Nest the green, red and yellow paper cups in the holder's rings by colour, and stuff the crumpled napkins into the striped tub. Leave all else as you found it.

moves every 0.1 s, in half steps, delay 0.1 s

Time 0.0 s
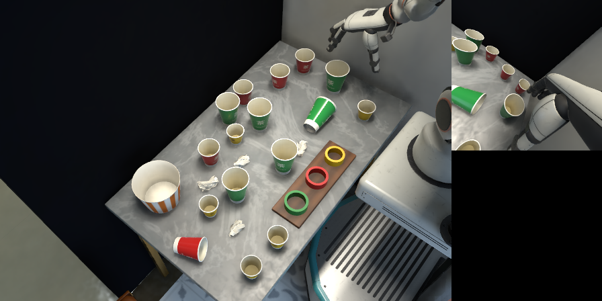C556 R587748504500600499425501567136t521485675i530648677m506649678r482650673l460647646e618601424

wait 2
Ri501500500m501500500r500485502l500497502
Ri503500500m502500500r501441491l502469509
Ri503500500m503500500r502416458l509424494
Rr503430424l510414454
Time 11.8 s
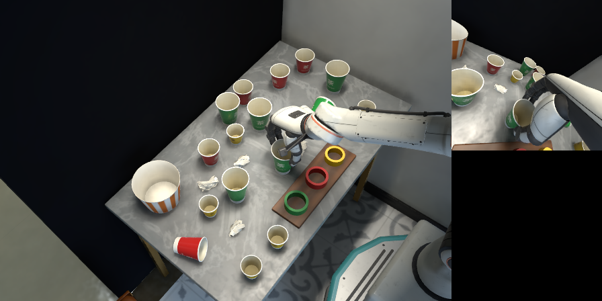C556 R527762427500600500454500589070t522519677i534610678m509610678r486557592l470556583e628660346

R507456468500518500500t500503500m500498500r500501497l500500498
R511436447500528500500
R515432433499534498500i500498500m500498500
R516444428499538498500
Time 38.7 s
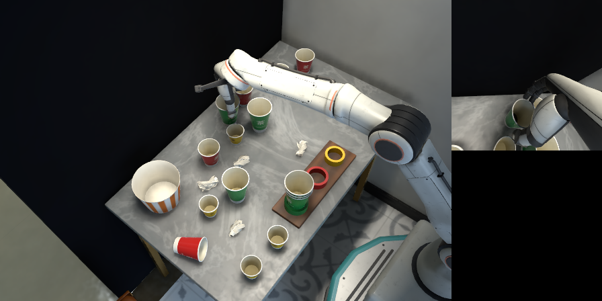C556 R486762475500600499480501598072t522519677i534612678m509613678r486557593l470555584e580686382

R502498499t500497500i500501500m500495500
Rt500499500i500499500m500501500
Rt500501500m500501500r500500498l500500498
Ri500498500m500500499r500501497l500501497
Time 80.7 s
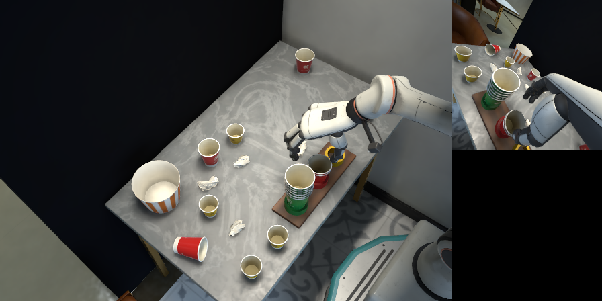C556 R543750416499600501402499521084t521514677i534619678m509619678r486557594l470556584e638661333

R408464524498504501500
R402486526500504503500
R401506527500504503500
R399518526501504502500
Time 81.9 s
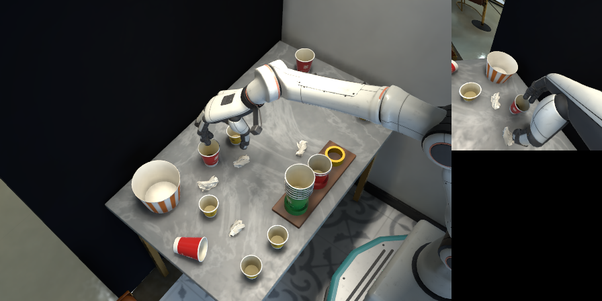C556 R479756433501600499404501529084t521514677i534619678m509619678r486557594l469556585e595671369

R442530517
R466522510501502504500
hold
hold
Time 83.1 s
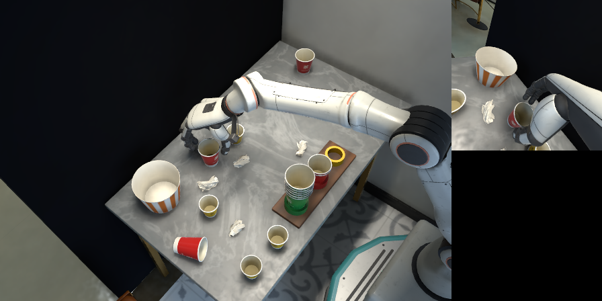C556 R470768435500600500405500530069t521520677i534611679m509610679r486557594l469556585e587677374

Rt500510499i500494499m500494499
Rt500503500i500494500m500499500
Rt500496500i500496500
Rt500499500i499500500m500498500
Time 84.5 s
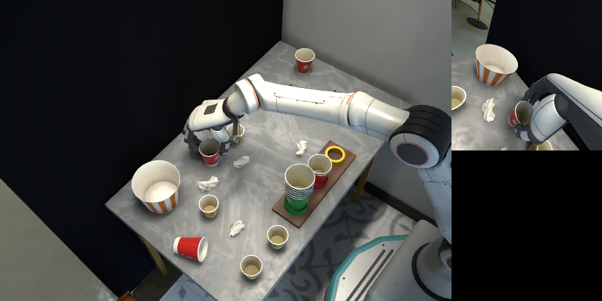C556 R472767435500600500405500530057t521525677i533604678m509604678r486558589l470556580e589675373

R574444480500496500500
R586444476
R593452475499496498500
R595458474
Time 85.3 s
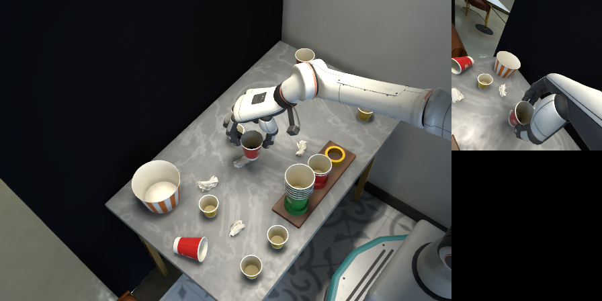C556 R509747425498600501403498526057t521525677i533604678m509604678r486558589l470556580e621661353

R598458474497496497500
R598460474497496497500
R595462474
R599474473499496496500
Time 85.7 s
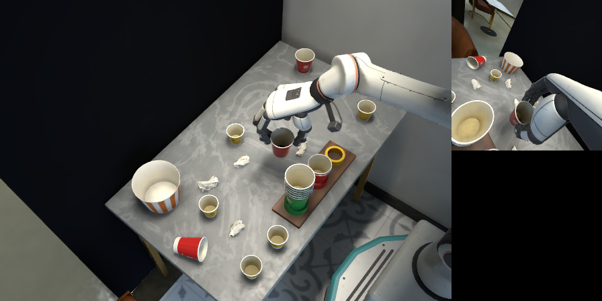C556 R529738420498600501403498523057t521526677i533604678m509604678r486558589l470556580e634661339

R601490474
R587508477497496497500
R560524485497496497500
R534526490
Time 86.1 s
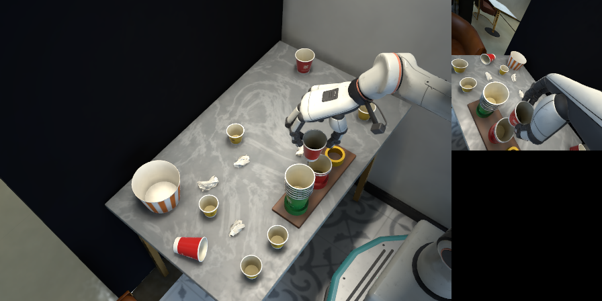C556 R548737415498600501402498521057t521526677i533604678m509603678r486558589l470556580e641663327

R513514497
hold
hold
hold
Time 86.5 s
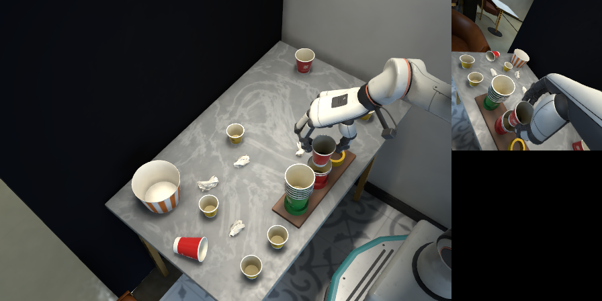C556 R551740414499600500402499520057t521526677i533604678m509603678r486558589l470556580e641663326

hold
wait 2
R501502502
hold
hold
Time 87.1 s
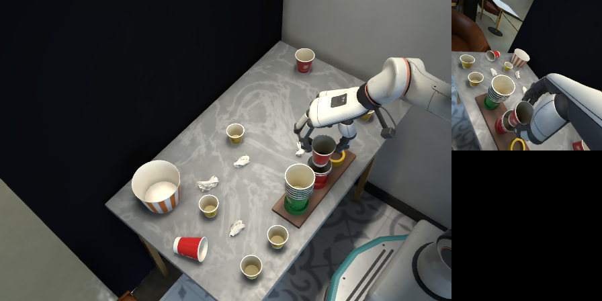C556 R551741414500600500402500520057t521526677i533604678m509603678r486558589l470556580e641663327

R502498499
R502502499
R505516493
R508534491498500501500i500499500m500499500
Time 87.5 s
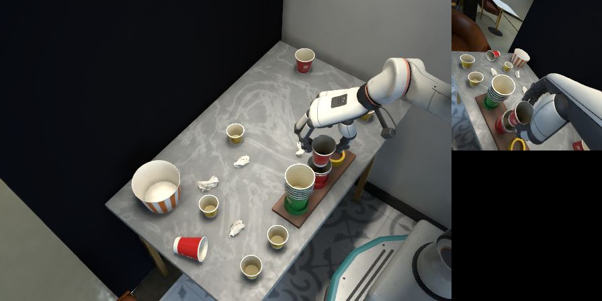C556 R551741414500600500402500520057t521526677i533604678m509603678r486558589l470556580e641663326

R506554495t500501500i500499500
R503564500t500499500i500501500m500501500
R501558502t500498500i500502500m500502500
R502540499t500497500i500503500m500502500
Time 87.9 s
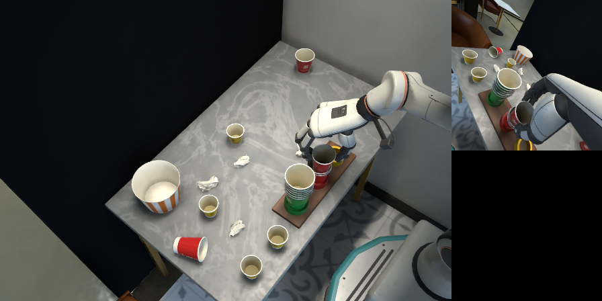C556 R552753413499600499402500520058t521525677i533604678m509604678r486558589l470556580e640663328

R502522499t500497500i500503500m500503500
Rt500494500i500507500m500507500r500500501l500500501
Rt500490500i500512500m500512500r500500503l500500502
Rt500492500
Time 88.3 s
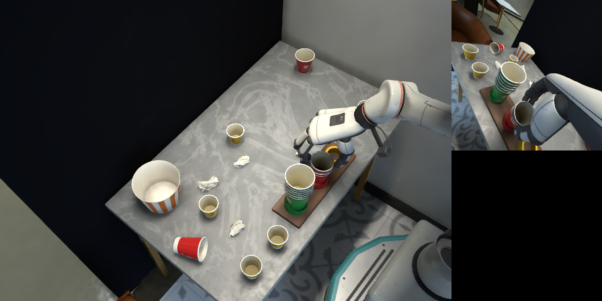C556 R552757413499600499402499520069t521520677i533610678m509610678r486558589l470556581e640662328

Rt500496500m500506500r500500503l500500503
R501494507500502500500
R500478526502510499500l501500502
R499466550503518497500r500500501
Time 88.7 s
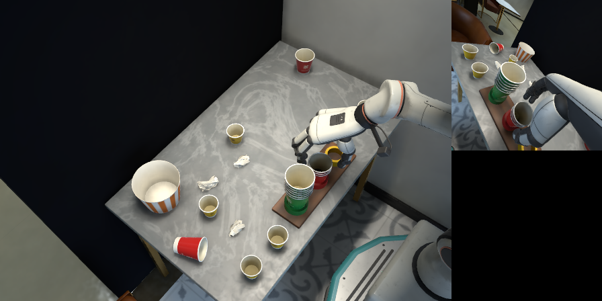C556 R552756414499600499402499522083t521514677i533618678m509618678r486557593l469556584e640662329

R499466578505522496500
R500476598505524496500
R499488609505524496500
R499496612506522498500
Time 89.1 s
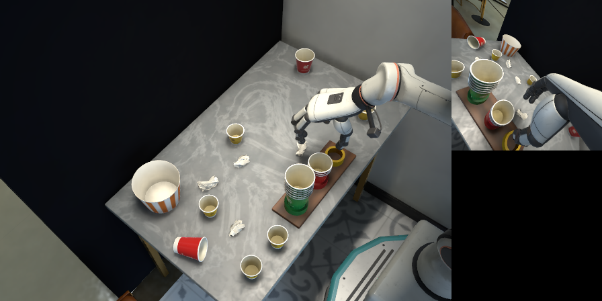C556 R552750432502600501407501538083t521514677i533618678m509618678r486557594l470556585e633661338

R499500612507522496500
R501502611507524496500
R499502609507526496500
R499502609507526496500
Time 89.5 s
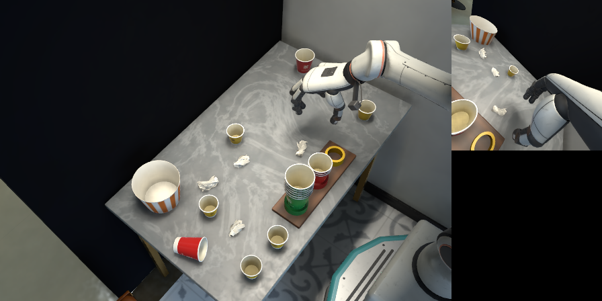C556 R552750456506600503416503553083t521514677i533618678m509618678r486557594l470556585e625661353

R499500609507524496500
R501500611507524496500
R499500612507524496500
R498502611509524495500
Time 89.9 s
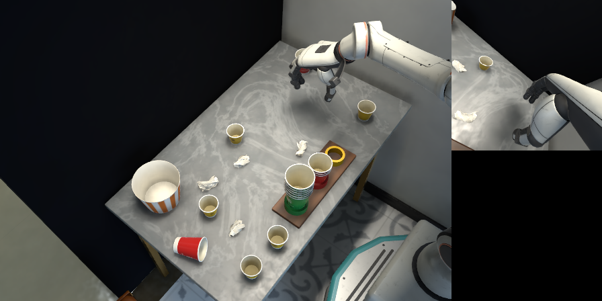C556 R552751480510599505427504568083t521514677i533618678m509618678r486557594l470556585e618665369

R498502611509524495500
R498502611507524496500
R499502609509524498500
R499508609509524498500
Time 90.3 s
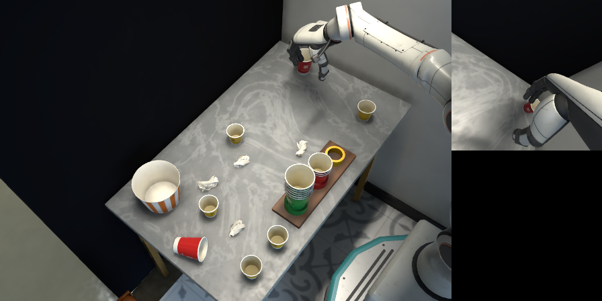C556 R552752504514599506441504581083t521514677i533618678m509618678r486557594l470556585e610673386

R500518607509524495500
R499532597509524495500
R499538571507522496500
R500534547506516498500
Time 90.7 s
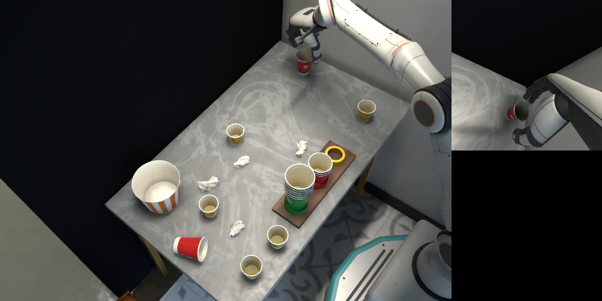C556 R552758528518598506458502591083t521514677i533618678m509618678r486557594l470556585e603687402

R499518521506508498500
hold
hold
hold
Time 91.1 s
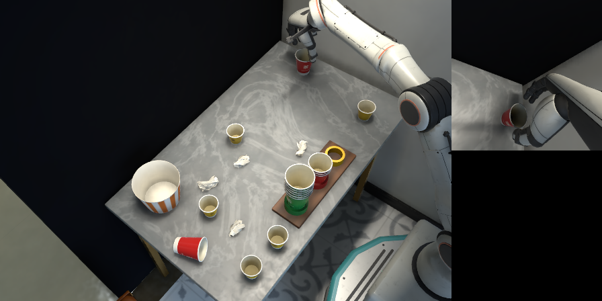C556 R552760531519598507462501592083t521514677i533618678m509618678r486557594l470556585e601689403

hold
hold
R500498497
R499498496
hold
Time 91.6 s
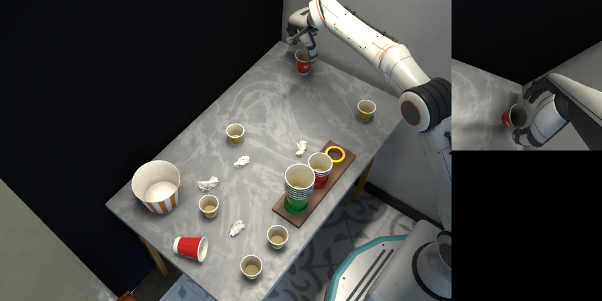C556 R552761530519598508462500592083t521514677i533618678m509618678r486557594l470556585e601688403

hold
R502514499
R502530499t500502500i500497500m500497500
R502540499t500508500i500492500m500491500
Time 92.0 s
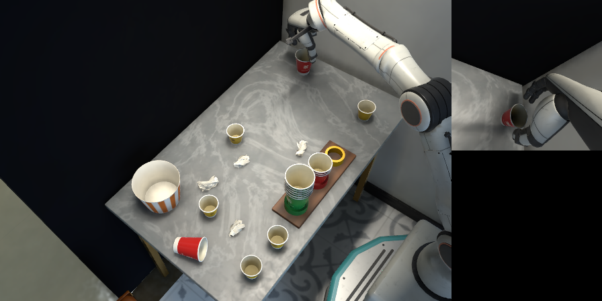C556 R552763530520598508462500592083t521514677i533618678m509618678r486557594l470556585e601689403

R503534497t500512500i500488500m500488500
R502518499t500511500i500488500m500488500
R502504499t500510500i500490500m500495500
Rt500498500i500495500m500494500
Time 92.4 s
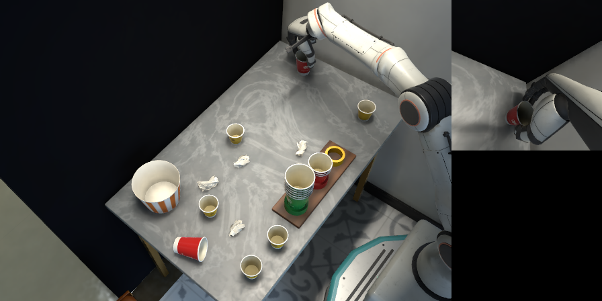C556 R552769530520598508462500592059t521525677i533605678m509606678r486557594l470556585e601689404

Rt500500499i500501500m500498499
Rr499500498l500500498
Rt500505500i500499500m500498500r499500496l500500497
R500492484t500504500l500500497
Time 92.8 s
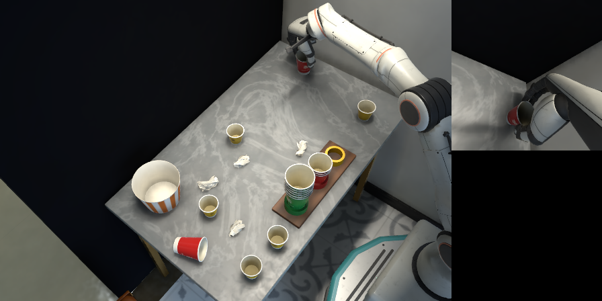C556 R552769530519598508462500592059t521525676i533604678m509605678r486557593l470556584e601689404

R500484459r500500497l500500498
R498472429
R498464406500502500500m500498499r500501499l501500499
R499460395
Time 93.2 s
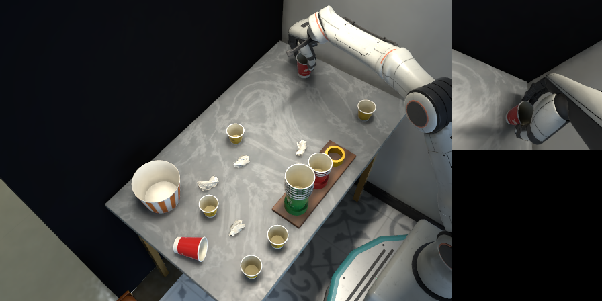C556 R552765520519598508462500592056t521526677i533603678m509604679r486557589l469556581e604679392

R499462392497502500500
R499462392497502500500
R499460389
R501460391496502498500
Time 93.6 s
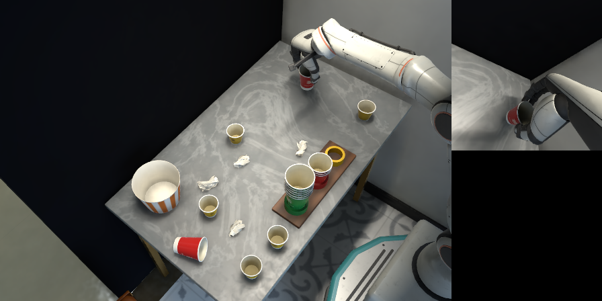C556 R552757497519598509463498593056t521526677i533603678m509604678r486558589l470556581e611667374

R499462392
R499462392496502498500
R501460391497502500500
R501460391497502500500
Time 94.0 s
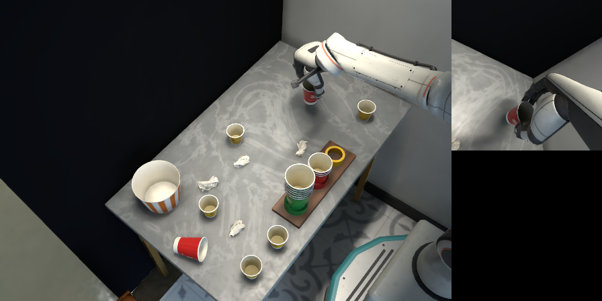C556 R552749474519598509464499593056t521526677i533602678m509604678r486558589l470556581e620662357

R499462392496502498500
R499462392494502499500
R499460392494502499500
R499460392496502498500
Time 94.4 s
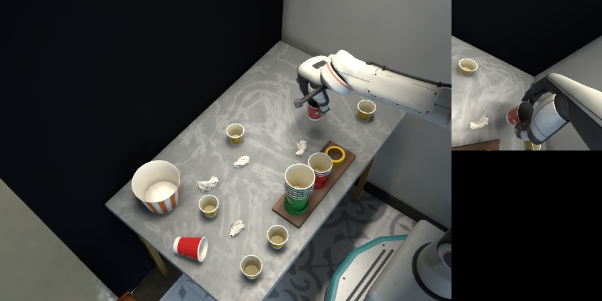C556 R551741451519598509465498594056t521526677i533602678m509604678r486558589l470556581e631660343

R498464390496502498500
R499472389
R499488389496502498500
R498506403
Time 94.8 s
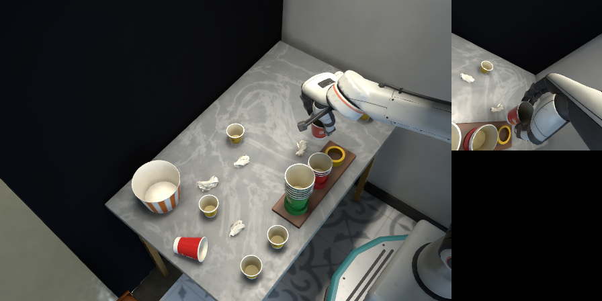C556 R551734427519598509466498594056t521526677i533602678m509604678r486558589l470556580e644662336

R498526429494502499500
R500528459
R499516483
hold
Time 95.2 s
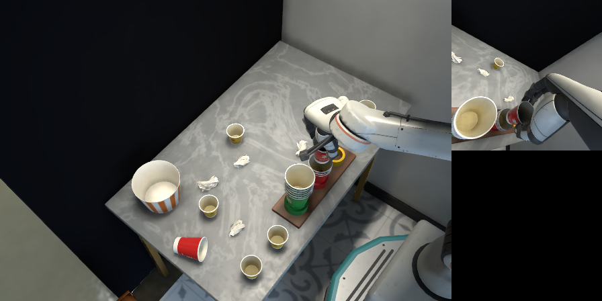C556 R551738414519598508467499595056t521526677i533602678m509604678r486558589l470556580e648663336

hold
hold
hold
hold
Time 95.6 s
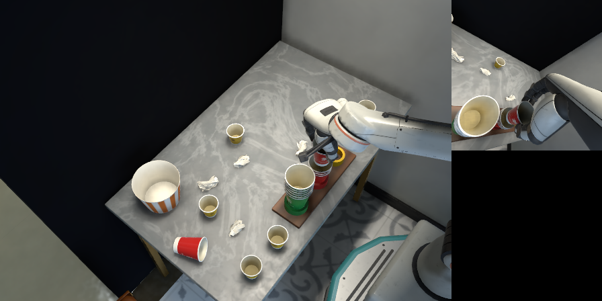C556 R551738414519598507468500595056t521526677i533602678m509604678r486558589l470556580e648663336

R501500502
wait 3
R503516500
R503534500t500501500
R503552500500502503500m500499500
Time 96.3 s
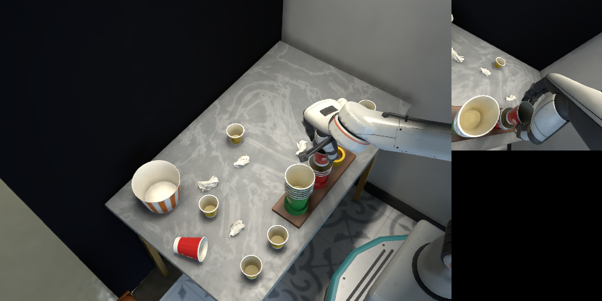C556 R551741414520598506468500595056t521526677i533602678m509604678r486558589l470556580e647662336

R503560500499502506500t500499500i500501500m500501500
R503556500t500499500i500502500m500502500
R502538499500500503500t500498500i500503500m500503500
R502520499t500497500i500503500m500503500
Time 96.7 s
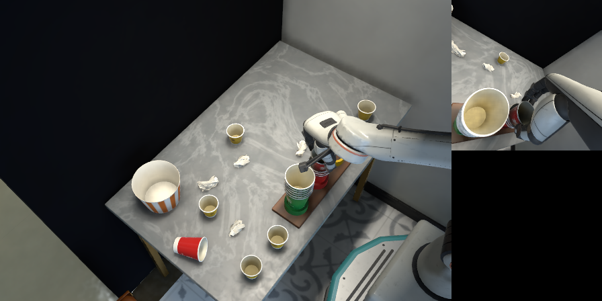C556 R551753414517598506468500595058t521525677i533604678m509605678r486558589l470556580e646662337

Rt500494500i500507500m500506500r500500501l500500501
Rt500490500i500512500m500511500r500500503l500500502
Rt500490500i500512500m500511500l500500503
Rt500495500r500500503
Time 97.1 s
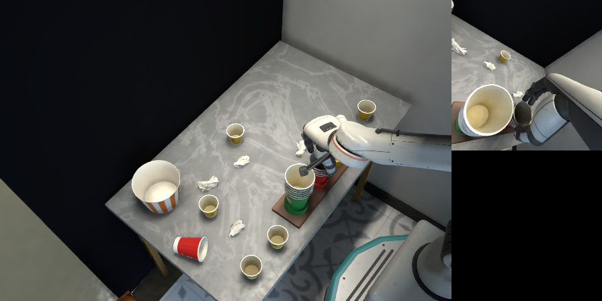C556 R552754413517598506468500595076t521517677i534614678m510615678r486558591l470556582e646662337

R496482495500496503500l501500502
R490458488500490503500t500503500i500500499m499499500r500499502
R482430476498484501500t500506500i500496500m499495500
R478412467497480503500t500505500i500495500
